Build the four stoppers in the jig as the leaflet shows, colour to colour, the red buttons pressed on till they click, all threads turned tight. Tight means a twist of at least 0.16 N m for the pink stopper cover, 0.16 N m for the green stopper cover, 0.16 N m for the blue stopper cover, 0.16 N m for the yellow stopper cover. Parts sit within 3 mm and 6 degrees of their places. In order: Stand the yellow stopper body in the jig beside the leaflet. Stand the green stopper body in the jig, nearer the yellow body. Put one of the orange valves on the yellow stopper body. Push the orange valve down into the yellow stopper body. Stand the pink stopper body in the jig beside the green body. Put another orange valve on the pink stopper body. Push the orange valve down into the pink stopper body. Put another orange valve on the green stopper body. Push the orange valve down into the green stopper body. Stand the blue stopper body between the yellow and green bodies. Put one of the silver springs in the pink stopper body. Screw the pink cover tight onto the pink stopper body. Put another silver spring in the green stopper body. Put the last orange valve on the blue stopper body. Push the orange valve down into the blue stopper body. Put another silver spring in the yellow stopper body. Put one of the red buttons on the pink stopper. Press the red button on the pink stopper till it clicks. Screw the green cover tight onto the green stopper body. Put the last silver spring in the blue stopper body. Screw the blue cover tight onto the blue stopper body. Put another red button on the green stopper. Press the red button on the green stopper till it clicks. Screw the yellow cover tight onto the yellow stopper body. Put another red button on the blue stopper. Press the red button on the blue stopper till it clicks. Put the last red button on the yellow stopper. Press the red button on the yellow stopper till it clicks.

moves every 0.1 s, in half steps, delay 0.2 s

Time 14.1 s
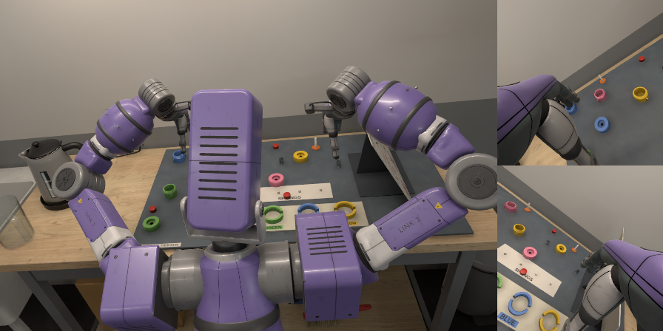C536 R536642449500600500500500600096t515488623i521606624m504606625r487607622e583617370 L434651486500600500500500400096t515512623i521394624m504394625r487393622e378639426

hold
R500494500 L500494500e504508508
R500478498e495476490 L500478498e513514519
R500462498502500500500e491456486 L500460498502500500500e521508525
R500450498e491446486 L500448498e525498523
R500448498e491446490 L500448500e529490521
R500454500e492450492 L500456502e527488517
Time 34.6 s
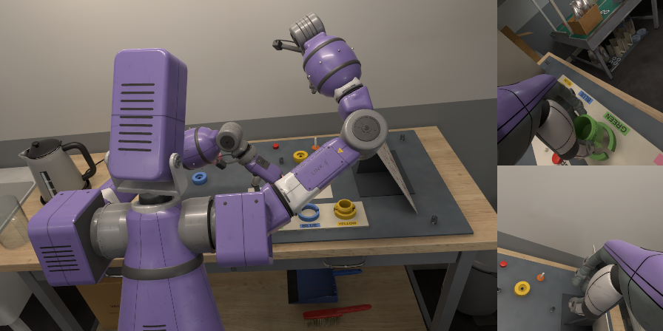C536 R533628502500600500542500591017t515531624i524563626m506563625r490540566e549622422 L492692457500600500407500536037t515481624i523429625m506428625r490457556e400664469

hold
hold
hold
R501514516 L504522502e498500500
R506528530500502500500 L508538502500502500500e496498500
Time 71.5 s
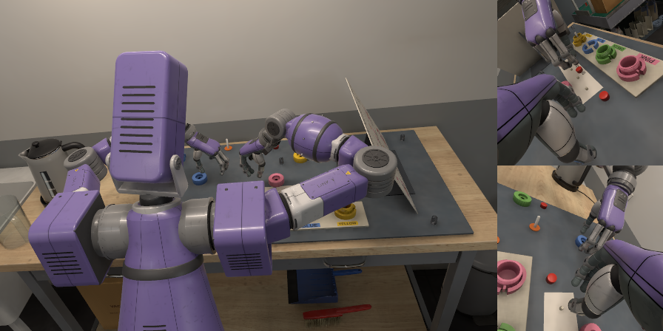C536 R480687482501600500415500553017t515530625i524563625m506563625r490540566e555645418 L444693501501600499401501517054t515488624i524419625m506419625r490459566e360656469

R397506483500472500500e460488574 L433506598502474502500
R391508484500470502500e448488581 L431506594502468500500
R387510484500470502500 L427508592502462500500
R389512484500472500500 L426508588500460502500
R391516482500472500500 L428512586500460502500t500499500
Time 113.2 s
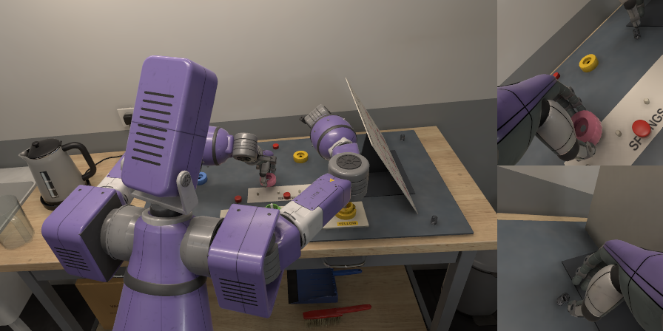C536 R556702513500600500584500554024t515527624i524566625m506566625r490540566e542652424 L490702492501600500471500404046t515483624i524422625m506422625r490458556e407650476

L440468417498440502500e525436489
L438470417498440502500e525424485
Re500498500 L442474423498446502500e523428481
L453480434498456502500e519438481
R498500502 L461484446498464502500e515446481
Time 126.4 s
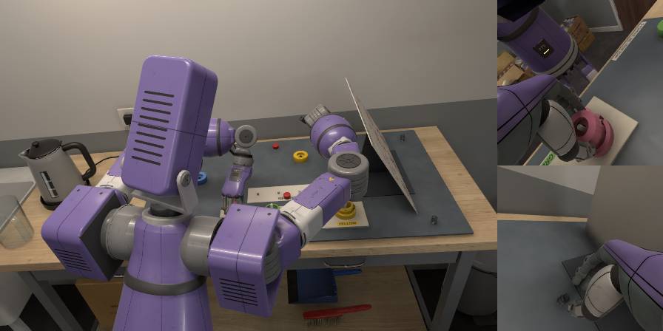C536 R556701514500600500584500554024t515527624i524566625m506566625r490540566e542651424 L466701459501600499552500585046t515484624i524423625m506423625r490458556e410647475

L500500502504610500500t499500500i499500500m500500499r500501500
L500502502502578500500t500501500i500499500m500499500r500501500e521482489
L500498502t500501500i500498500m500498500
L500498502502476500500t500502500i500498500m500498500
L500500502502426500500t499503500i500497500m500497500
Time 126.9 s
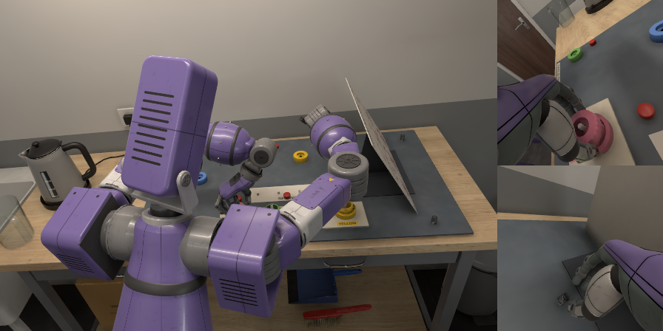C536 R556702514500600500584500554024t515527624i524566625m506566625r490540566e542651424 L466701459500600499600500509049t515486624i524422625m506422625r490458556e422637470

L500500502502400500500t500504500i500497500m500496500r500501504e471514514
L500500500500394500500t500502500r500502506
L500500500500390500500r500501507e441502517
L498500502500390500500r500501505
L498500502500392500500r500500504e419500516
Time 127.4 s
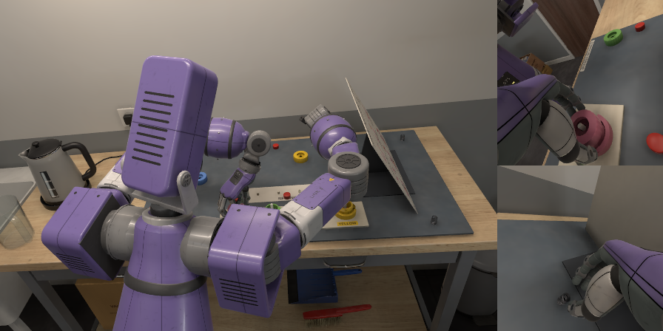C536 R556702514500600500584500554024t515527624i524566625m506566625r490540566e542652424 L466701459501600500575499566057t515490624i524418625m506417625r490459560e417640473

L498502500498394498500e408492511
L500500500500390498500
L498498500500390500500e402478497
L498502498500392500500
L500498500502392498500e417454480
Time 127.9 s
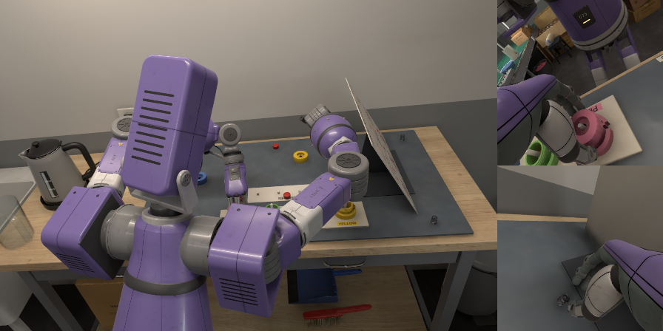C536 R556701514500600500584499554024t515527624i524566625m506566625r490540566e542651424 L466701459500600501481499598057t515490624i524418625m506417625r490460566e394638476

L500498498500400498500
L498500498500406498500e472410465
L500500498500418498500
L500498498500446498500
L500498498500472500500
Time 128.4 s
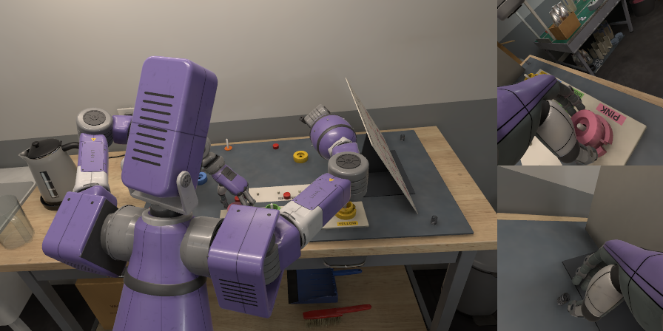C536 R556702514500600500584500554024t515527624i524566625m506566625r490540566e542652424 L466701459499600500409499541057t515490624i524418625m506417625r490460566e378624471

L500500500500484500500
L500500500500486500500
L500500500500484500500
L502500500500486500500
L500500498500486500500
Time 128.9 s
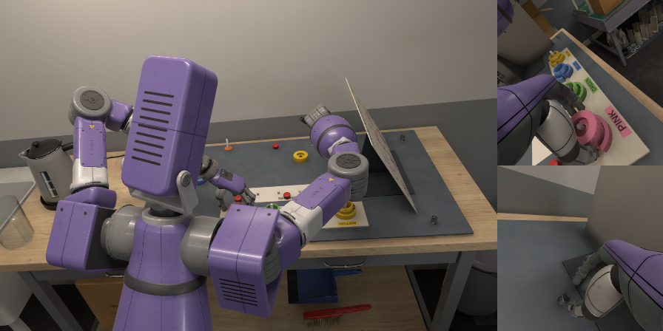C536 R556702514500600500584500554024t515527624i524566625m506566625r490540566e542652424 L466701459500600500401500510057t515490624i524418625m506417625r490460566e384606463

L495504490496488504500e508490494
L496502492498488504500e465532524
L500500508502482498500
L503496512504480496500
L504498504502484498500
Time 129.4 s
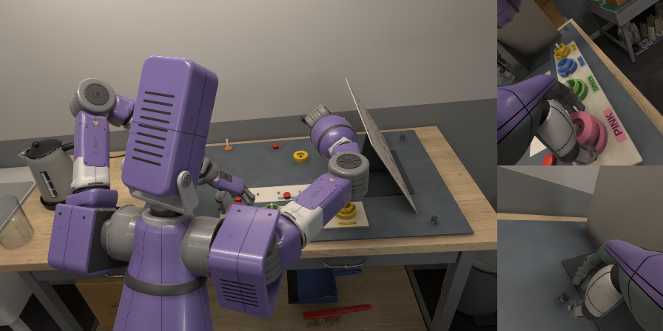C536 R556702513500600500584500554024t515527624i524566625m506566625r490540566e542652424 L465702457498600499400498500057t515490624i524418625m506417625r490460566e388602460

L502500500500486500500
L500500500500484500500
L500500500500464502500
L500500500500430502500e505540524
L500500500500406500500e539528520
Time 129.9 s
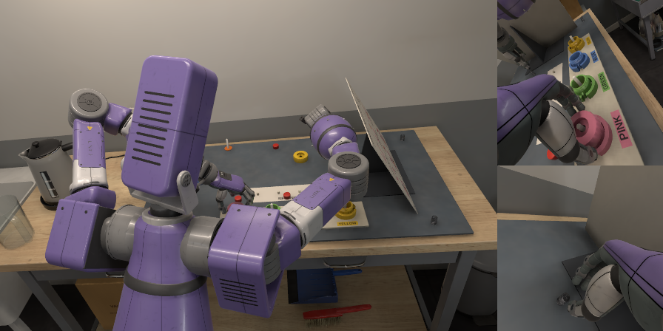C536 R556702514500600500584500554024t515527624i524566625m506566625r490540566e542651424 L466701459500600500402500482058t515490624i524418625m506417625r490460566e381610465

L502498500502394498500
L504500500502392500500e602496505
L502500500500392500500
L500502498500392500500e604522499
L500502498500392502500
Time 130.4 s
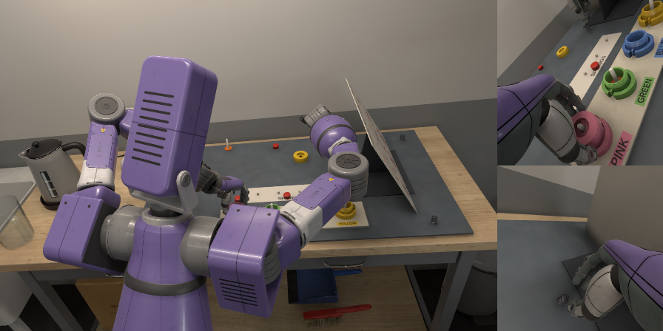C536 R556702514500600500584500554024t515527624i524566625m506566625r490540566e542652424 L466701459500600499448499415058t515490624i524418625m506417625r490460566e394616469

L500502498500390504500
L500502498500390502500e577508480
L500502498500412502500
L500498500500454502500
hold
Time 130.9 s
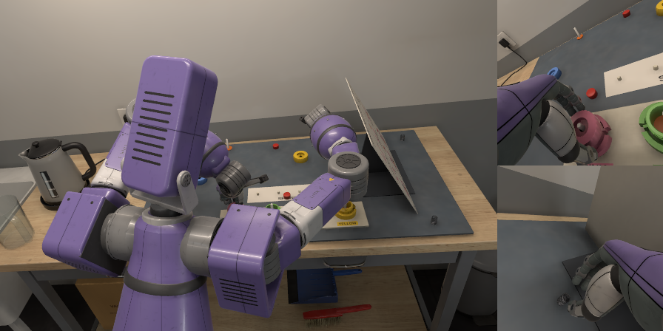C536 R556702514500600500584500554024t515527624i524566625m506566625r490540566e542652424 L466701459501600499546499411058t515490624i524418625m506417625r490460566e418621467

hold
L500502498
L500502498500502500500t500495500i500505500m500505500
L500500500500506500500m500510500
L500500502500526500500t500495500i500505500m500505500
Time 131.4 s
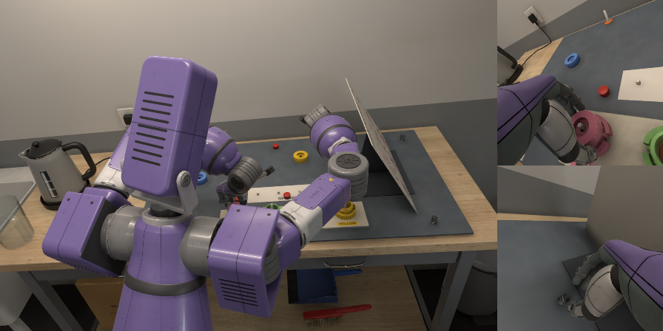C536 R556702514500600500584500554024t515527624i524566625m506566625r490540566e542652424 L466701459500600500563500422058t515490624i524418625m506417625r490460566e421622466

L500502500500566500500t500496500i500499500m500499500
L500502498500598500500t500493500i499503500m500502500e446480509
L500502498500608500500t501486498i499507499m500508498r500500497
L498500500500610498500t501480496i499512498m500512497e409486513
L498502500500608498500r500500497
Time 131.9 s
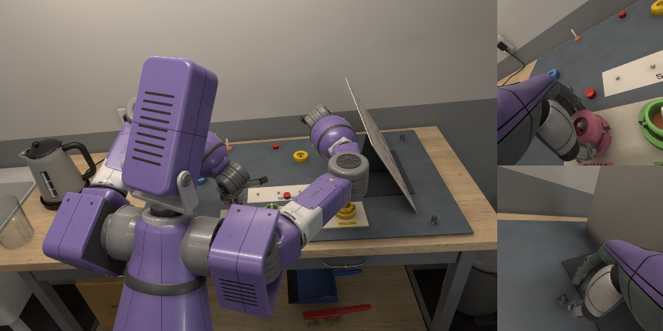C536 R556702514500600500584500554024t515527624i524566625m506566625r490540566e542652424 L466701459499600500523500403049t515485625i524421625m506421625r490460566e415620468

L500502500500606500500t500479496i499512499m500512498r500500497e386504512
L500500500500608500500e390504500
L498500500500606500500r500500497
L498502500498598500500
L498502500498586500500m500512497r500499497e473468479
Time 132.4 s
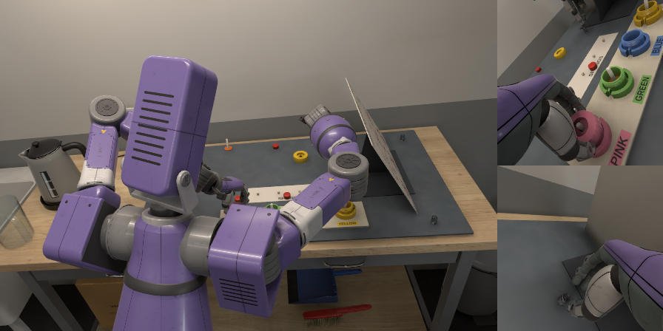C536 R556702514500600500584500554024t515527624i524566625m506566625r490540566e542652424 L466702459499600500429500429046t515484624i524423626m506423625r490460561e388618470

L500502500498568498500
L500502500498546500500
L500502502500536500500i499511498r500499498e521472487
L502502504500534500500e491520511
L502500502500536500500
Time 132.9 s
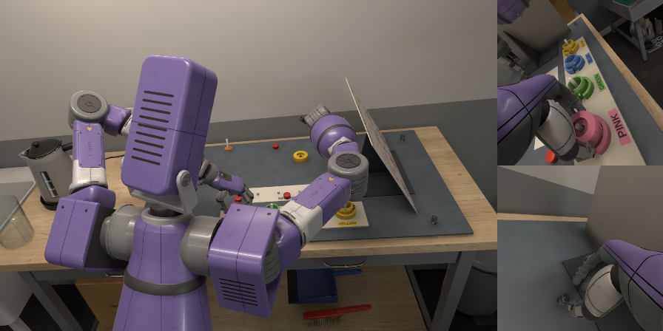C536 R556702514500600500584500554024t515527624i524566625m506566625r490540566e542651424 L466702459500600500400500494046t514484624i524423626m506423625r490459557e382610465

L500500502500538500500e460588534
L500502502500556500500e466622540
L500502502500576500500e486634539
L498502502500590500500
L500502502500600500500
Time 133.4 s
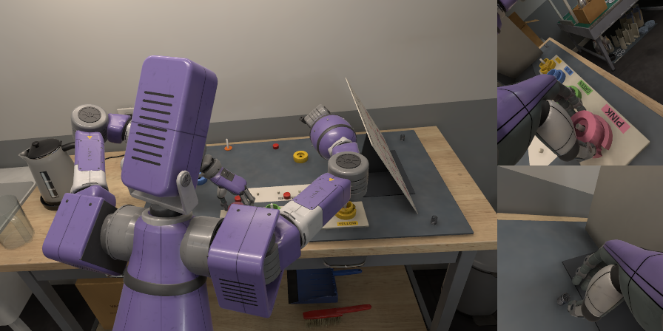C536 R556702513500600500584500554024t515527624i524566625m506566625r490540566e542652424 L466702459500600500405499532046t515484624i524424625m506423625r490458556e375627471

L502502502500608500500e581540518
L502502502500608500500
L502502500500610500500e600514505
L502502500502610502500
L502502500502612502500e600488489
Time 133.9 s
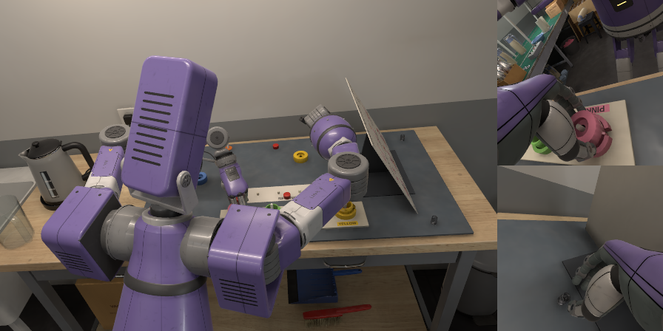C536 R556702514500600500584500554024t515527624i524566625m506566625r490540566e542652424 L466702459501600500460500592046t515484624i524423625m506423625r490458556e389645477

L502502500502610502500
L502502500502610502500e581490482
L502502500502610502500e569474478
L502502500504610500500t499488498i500506499m500506498e559462477
L502502500504610500500t500499500i500501500m500501500e545460478
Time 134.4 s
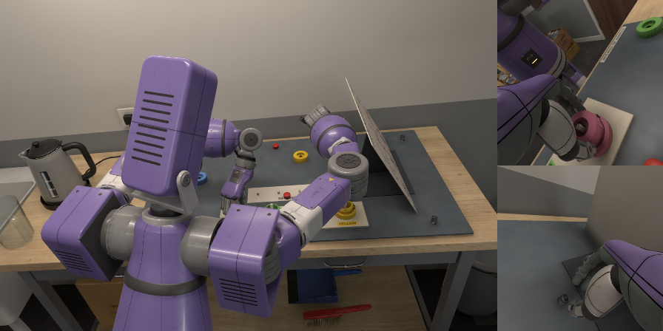C536 R556702514500600500584500554024t515527624i524566625m506566625r490540566e542652424 L466702459501600499566500575046t516484624i524423625m506423625r490458556e414644474

L502500500502586502500t500501500i500499500m500499500e531458482
L502500500502544502500t499501500i500499500m500499500
L500500500502490500500t499502500i500498500m500498500
L500498502502440500500t499502500i500498500m500498500e488502507
L500500502502410500500t499504500i499496500m500496500r500501503
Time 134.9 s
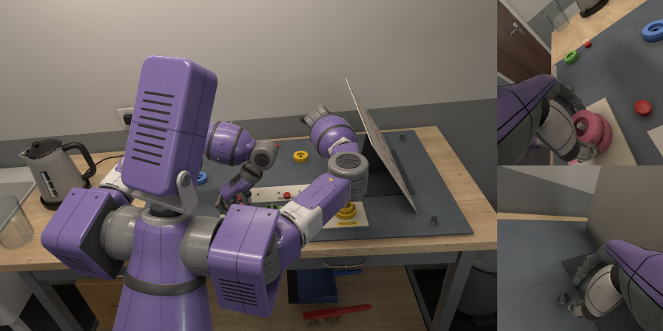C536 R556702513500600500584500554024t515527624i524566625m506566625r490540566e542652424 L466702459500600499600500506050t516486625i524421625m506421626r490458556e423635470

L500500502500402500500t499502500r500501505e465512516
L500500502500400500500i500498500r500500506
L498500502500400500500r500501506
L498500500500400500500r500501505
L498500500500400500500e423498514
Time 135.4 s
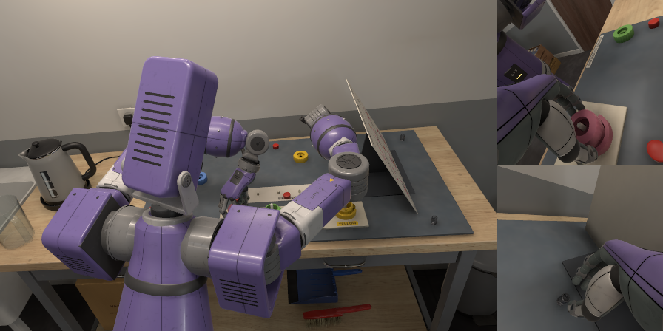C536 R556702514500600500584500554024t515527624i524566625m506566625r490540566e542652424 L466702459500600500575500567057t515489625i523417625m506417625r490459560e416638473

L500500500500402500500
L500500500500400498500r500500501e412490505
L498500500500400498500e410482499
Re500498498 L498500500500400500500e413470490
L498500498500420498500
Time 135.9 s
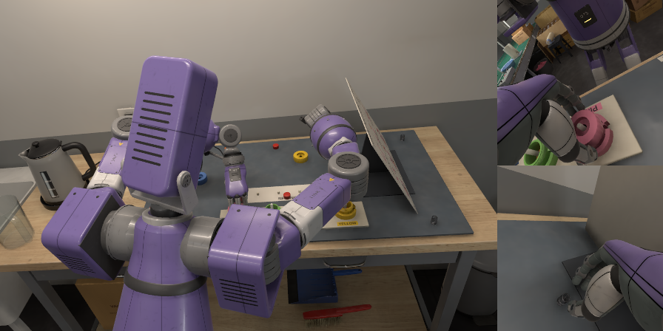C536 R556702514500600500584500554024t515527624i524566625m506566625r490540566e542652424 L466702459500600500481499598057t515489625i524417625m506417625r490460566e395638476

L498500498500458498500
hold
hold
L502500500500504500500t500498500i500502500m500502500
L500500500500510500500t500492500i500508500m500508500
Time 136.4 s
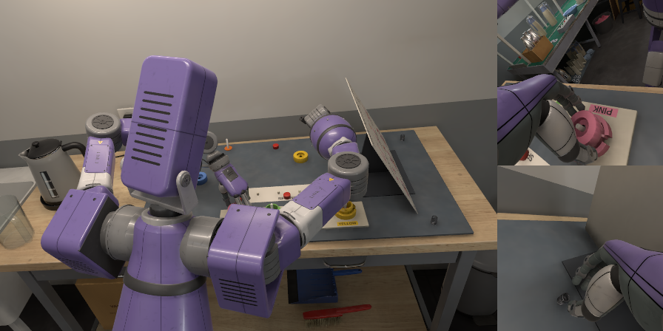C536 R556702513500600500584500554024t515527624i524566625m506566625r490540566e542651424 L466702459500600500431500573057t515489625i524417625m506417625r490460566e381633474

L500502500500520500500t500497500i500505500m500505500e514506503
L500504502500530500500t500493499m500503499r500500499
L500504500500536500500t501482497i499506499m500506498r500500497
L500502500500536500500t502472494i499512498m500511497
L500502500500536502500t502473494m500512497r500500497e532506504
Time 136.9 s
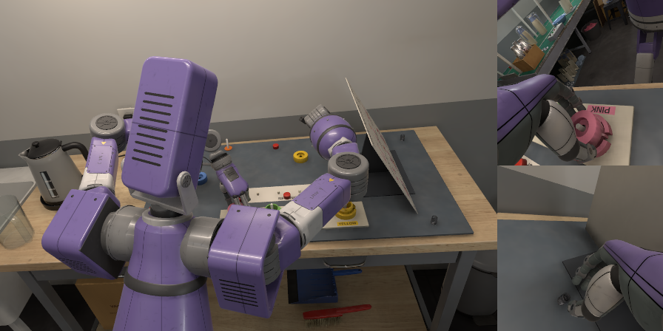C536 R556702514500600500584500554024t515527624i524566625m506566625r490540566e542652424 L466702459500600500440500580050t515486625i524422626m506422626r490460566e384635475

L500502500500534502500t502472493i498516497m500515496r500500497
L500502500500534500500r500500497
L500502500500536500500r500500497
L500502500500536500500r500499497
L500502500500536502500e534498498
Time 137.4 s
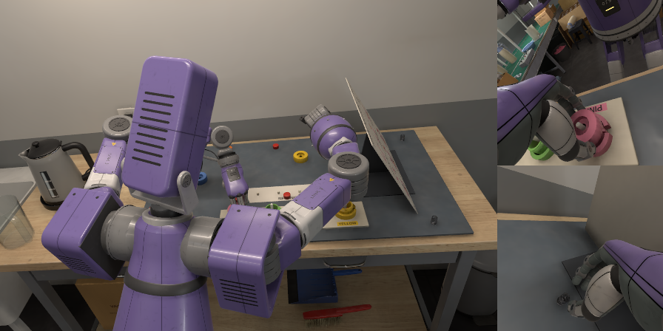C536 R556702514500600500584500554024t515527624i524566625m506566625r490540566e542652424 L466702459500600500472500596046t515483624i523422625m506423625r490460561e392638476

L500502500500534502500
L500502500500534500500t500471493r500499498
L500502500500536500500
L498502500502536500500t498471493m500513497
L498502500502536500500e530500496
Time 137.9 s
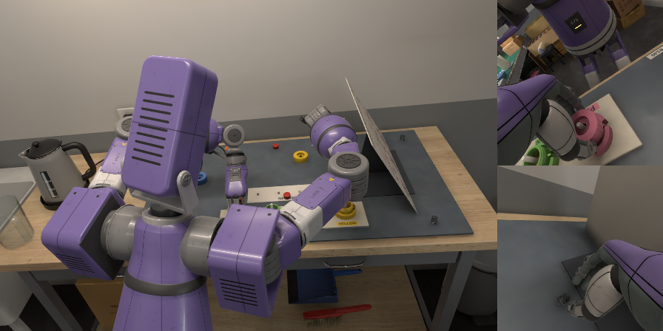C536 R556702513500600500584500554024t515527624i524566625m506566625r490540566e542651424 L466702459500600499505501600045t518483624i523422625m506424625r490458557e401639476

L498502500500534500500t496471493r500499499
L500502500500522500500
hold
hold
Lt495471493i500516498m501512497
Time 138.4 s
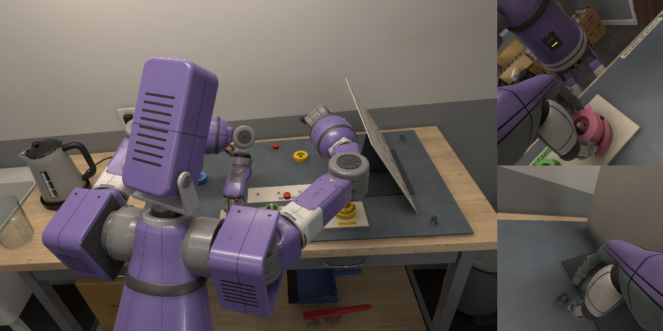C536 R556702514500600500584500554024t515527624i524566625m506566625r490540566e542652424 L466702459500600499533501594045t518483624i523422625m505424625r490457555e407640475

R498502500 L498502500502498500500t494475494i501513498m501511497
R492508504 L498502500502484500500t492481496i501510499m502508498
R488516507 L498502500500470500500t494487498i500507499m501505499e478496503
R492526504 L498502500500476500500t499495500i499502500m500502500
R498532502t500503500i500497500m500497500 Lt504500500i499499500m499501500
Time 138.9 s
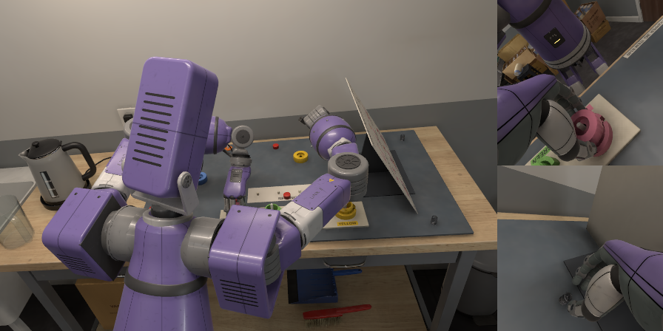C536 R555703514500600500584500554024t515527624i524566625m506566625r490540566e541652424 L466702459500600500525500597046t515484624i524422625m506423625r490457555e406640476

R500526500t500505500i500495500m500495500 Lt505500500i499498500m499500500
R500514500i500495500 L502502500500500500500t503501500i499497500m499499500
Rt500504500i500494500m500495500 Lt501501500i500497500m500498500
R500502500t500504500i500494500m500495500 L500500500t500505500i500495500m500495500r500501502
Rt500504500i500494500m500495500 Lt499504500i501498500m501496500r500501505
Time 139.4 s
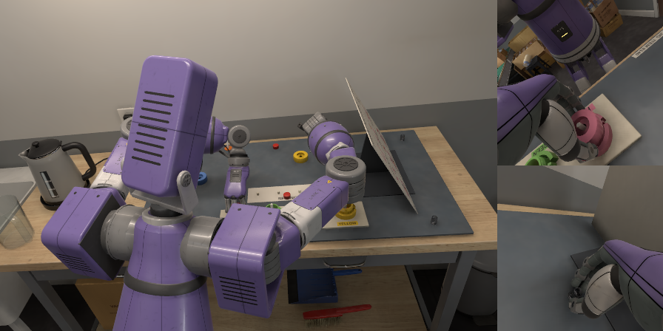C536 R554709514500600500584500554015t515531624i524561626m506561625r490540566e540655425 L466702459500600500518500598051t517487625i523420625m505422625r490457555e404639476

Rt500504500i500494500m500495500 Lt498502500r500501506
Rt500501499i500498499m500499499 Lt498499500r500501505
Rt500505499i499498499m500499499r500500499 Lr500501505
R500498500t500505498i499499499r500500497 L500496502r500501504
R496478498t501506498i499497499m500497499 L500476500r500501503
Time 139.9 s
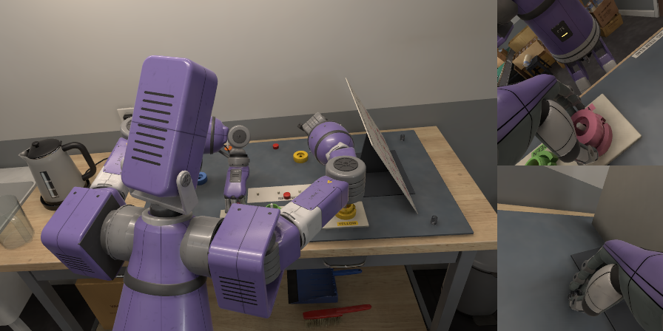C536 R554709514500600500584500554008t515533625i524555626m506557625r490540566e540655425 L466702459500600500518500598057t515490625i524417625m506418625r490459562e404639476

R492458492t501506499r500500497 L498456502500498500500t500498500i500503500m501503500
R477450477 L497446518500486500500t500492500i500508500m501508500e484470497
R460454460 L496450538500472500500t500489500i500512500m500512500
R441456445 L491464561500454500500t500489500i500512500m500512500
R430464432e530480462 L488480579500440500500t500489500i500512500m500512500e458494498
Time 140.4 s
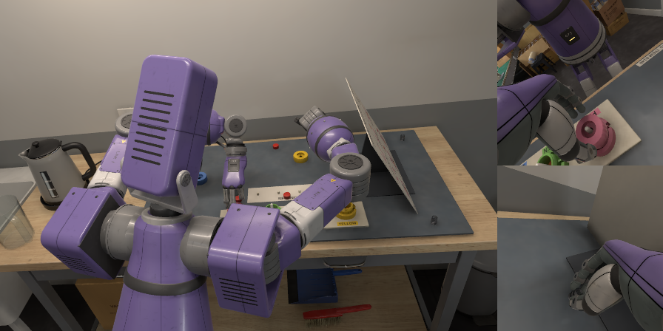C536 R550700511500600501584499554007t515534625i524556626m506557625r490540562e542652423 L466693462500600500510500599047t515484625i524422625m507423625r490460566e402635475

R422468424498500502500e524478469 L487488591500432500500t500490500i500505500m500505500e454496498
R418474420 L489492591500430500500t500496500i500505500m500504500e456500498
R418476422 L488494587500430500500i500502500m500501500e460500498
R416482418 L489498591500428500500t500497498i500504499m500504499r500500499e464508500
R416484420 L488500587502430500500t500498500i500501500m500501500r500500501e464514500
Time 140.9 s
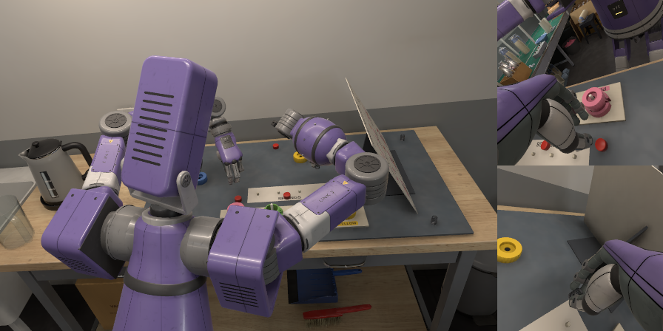C536 R530691492500600501584499554007t515534625i524556626m506557625r490540561e550646414 L463688484500600500453500588020t515471625i524436626m506436625r490460566e391633475

R416486420e494470504 L488502587502430500500t500496499i500502499m500502499r500500499e468510500
R414488418e486442509 L489502589502428500500r500500498e474502497
R416492418e477424511 L489504589502426500500t499500500i500499500m500499500r500500501e480496497
R424498428e471422514 L488504587502428500500r500500501e486492499
R435506437e463428516 L488506587500430500500t500502501e494492500
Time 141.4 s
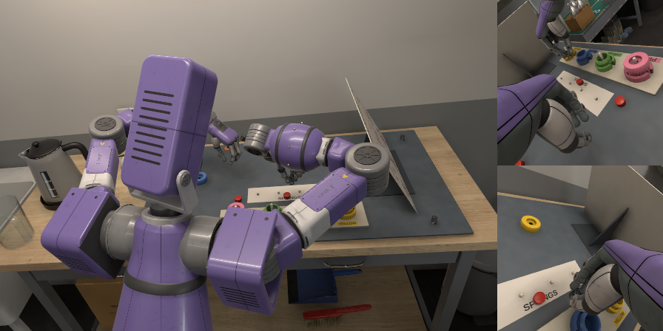C536 R508687470500600501584499554007t515534625i524556626m506557625r490540561e549639413 L459688508500600500408500539013t515467624i524439624m506439624r490460564e383636475

R451512450e467446516 L489502589502428500500e502488498
R468516468e477476515 L489504589502428500500e512486499
R483514485498502502500e489494511 L491508589502428500500e522486499
L491508589502430500500
R500500500 L491508589502430500500
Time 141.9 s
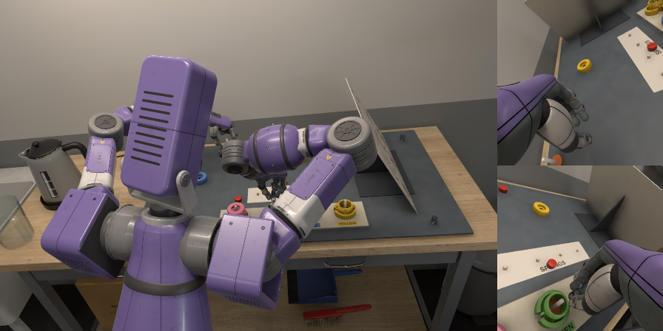C536 R494689456500600500584500554007t515534625i524556626m506557625r490540561e542624417 L456689532500600499404500472017t515469625i524437625m506437625r490460566e383633474

L491512589502430502500t500503500i500497501m500497501
Re500500500 L492514581502436502500t500508500i500492501m500492501e562526507
L494516570502446502500t500499500i500501500m500501500
R500500500 L495522552502460502500
L500524536502474502500
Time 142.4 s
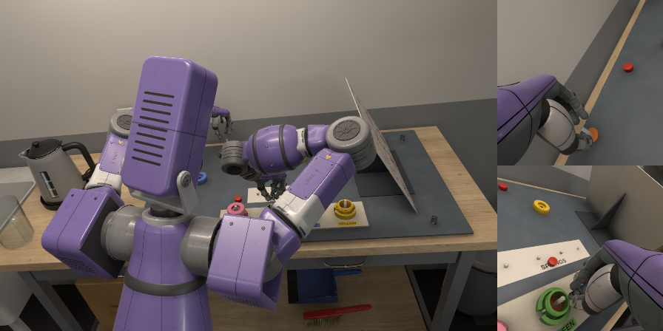C536 R494690456500600500585500553007t515534625i524556626m506557625r490540561e541624418 L453692556501600499439500421027t515474625i524432626m506432626r490460566e395635476

L501516518502486500500
hold
L500500500500500502500
hold
hold
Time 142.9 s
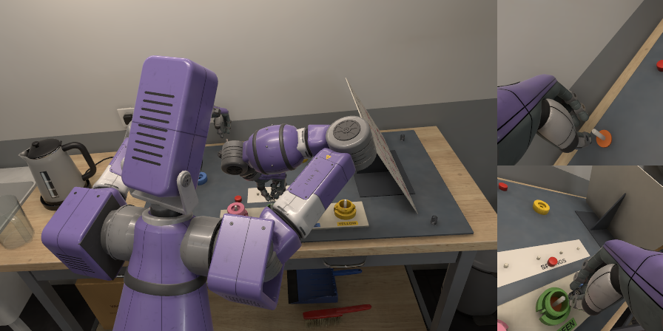C536 R494690456500600500585500553007t515534625i524556626m506557625r490540561e541624418 L452695562501600500454500411017t515469625i524437625m506437625r490460566e405642476

R498506504
R496512506
R496516508
R496516508
R498514504
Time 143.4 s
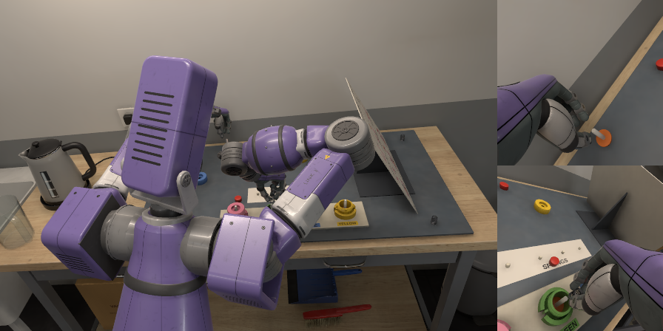C536 R494691457500600500585500553007t515534625i524556626m506557625r490540561e541624418 L452696562500600500454500411017t515469625i524437625m506437625r490460566e406642476

R498510500
R500512500
R500518500
R500520500
R500520500
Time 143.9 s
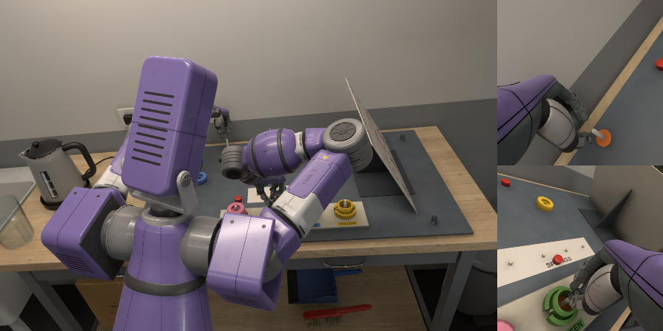C536 R493695458500600500585501553007t515534625i524556626m506557625r490540561e540627420 L452696562500600500454500411017t515469625i524437625m506437625r490460566e406642476

R500520500
R500518500
R500510500
hold
hold
